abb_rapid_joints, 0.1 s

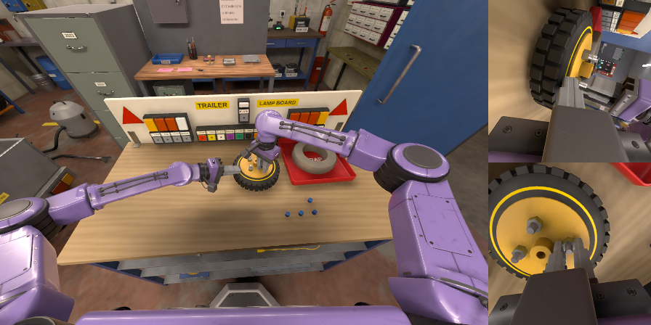R joints 98 26 81 84 -50 -104 133, 544 -81 74, 0 0 -100, -68 -73 0, 16. L joints 79 52 82 108 -50 -13 42, 541 23 67, 37 -85 -36, 15 -33 93, 0. Torso joints 734. Base. Head -1 48. Camera 127 -1 569, 67 -1 -74, -1 -100 0
T_ROB_R: MoveAbsJ [98.1,25.9,81.2,84.3,-49.8,-103.6,132.8], vmax, fine, tool0;
T_ROB_R: g_MoveTo 16.0;
T_ROB_L: MoveAbsJ [79.4,52.4,81.5,107.9,-50.2,-13.1,42.4], vmax, fine, tool0;
T_ROB_L: g_MoveTo 0.0;
Set_torso [734.1];
Set_base [0.0,0.0,0.0];
Set_head [-0.8,48.1];

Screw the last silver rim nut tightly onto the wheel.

T_ROB_R: MoveAbsJ [94.6,26.9,85.8,85.0,-51.7,-107.2,109.3], vmax, fine, tool0;
T_ROB_R: g_MoveTo 31.0;
T_ROB_L: MoveAbsJ [79.7,51.9,80.7,107.3,-50.4,-13.3,42.9], vmax, fine, tool0;
T_ROB_L: g_MoveTo 0.1;
